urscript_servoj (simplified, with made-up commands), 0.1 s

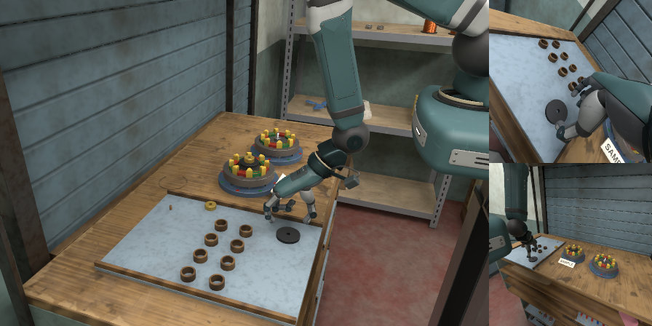R joints -18 56 143 -55 0, 378 117 51, 0 0 -100, 95 30 0, 41, tips 16 9 117, 15 85 118, 6 43 74. Torso joints 784. Base. Camera 270 846 571, 25 -85 -46, -95 -30 3
servoj([-0.3086, 0.9722, 2.4889, -0.9619, 0.0012])
rq_move(147)
set_thumb([0.016, 0.009, 0.117])
set_index([0.015, 0.085, 0.118])
set_middle([0.006, 0.043, 0.074])
set_torso([0.784])
set_base([0.000, 0.000, 0.0000])

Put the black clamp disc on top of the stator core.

servoj([-0.3076, 0.9985, 2.4729, -0.9719, -0.0004])
set_middle([0.007, 0.043, 0.074])
set_base([0.000, 0.000, 0.0001])
